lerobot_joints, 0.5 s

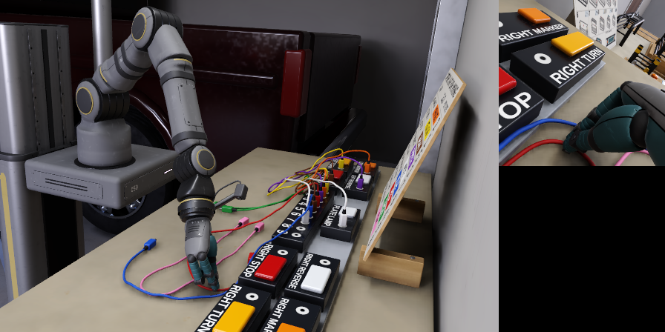R joints 15 43 -16 103 89 -11 -27, 505 -289 13, 34 4 -94, 13 -99 0, 0, tips 13 35 106, 15 41 105, 5 37 58. Torso joints 566. Base. Camera 777 -897 432, -33 90 -29, 93 36 6
{"j1.pos": 14.8, "j2.pos": 43.1, "j3.pos": -16.4, "j4.pos": 103.1, "j5.pos": 89.1, "j6.pos": -10.9, "j7.pos": -26.6, "grip.pos": 0, "thumb_x.pos": 13.1, "thumb_y.pos": 34.7, "thumb_z.pos": 105.8, "index_x.pos": 14.5, "index_y.pos": 40.8, "index_z.pos": 104.8, "middle_x.pos": 5.5, "middle_y.pos": 36.5, "middle_z.pos": 58.4, "t1.pos": 565.5, "forward.pos": 0.0, "left.pos": 0.0, "turn_left.pos": 0.0}

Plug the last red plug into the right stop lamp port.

{"j1.pos": 16.1, "j2.pos": 37.3, "j3.pos": -17.2, "j4.pos": 107.7, "j5.pos": 90.4, "j6.pos": -10.0, "j7.pos": -31.0, "grip.pos": 0, "thumb_x.pos": 15.2, "thumb_y.pos": 61.6, "thumb_z.pos": 94.6, "index_x.pos": 18.5, "index_y.pos": 19.7, "index_z.pos": 93.1, "middle_x.pos": 5.5, "middle_y.pos": 36.7, "middle_z.pos": 54.4, "t1.pos": 565.5, "forward.pos": 0.0, "left.pos": 0.1, "turn_left.pos": 0.0}
